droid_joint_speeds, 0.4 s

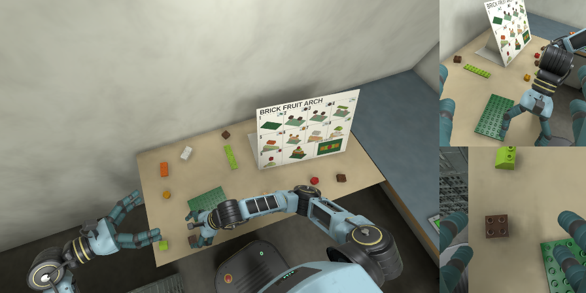R joints 36 14 -60 114 -139 78 -89, 379 118 858, 18 57 -80, 96 -29 0, 80, tips 19 -48 131, 19 48 131, -19 48 131, -19 -48 131. L joints 33 53 -6 102 -52 85 -130, 449 195 1113, 3 -96 -27, -98 -9 20, 112, tips 19 66 131, 19 -66 131, -19 -66 131, -19 66 131. Torso joints 647. Base. Camera 256 61 1708, 39 -22 -89, -54 -84 -3

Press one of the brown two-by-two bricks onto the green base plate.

[0.00, -0.13, -0.11, -0.19, -0.05, -0.08, -0.04, 0.29, 0.000, 0.000, 0.000, 0.000, 0.000, 0.000, 0.000, 0.000, 0.000, 0.000, 0.000, 0.000, 0.00, 0.00, 0.00, 0.00, 0.00, 0.00, 0.00, 0.00, 0.000, 0.000, 0.000, 0.000, 0.000, 0.000, 0.000, 0.000, 0.000, 0.000, 0.000, 0.000, 0.000, 0.000, 0.000, 0.000]
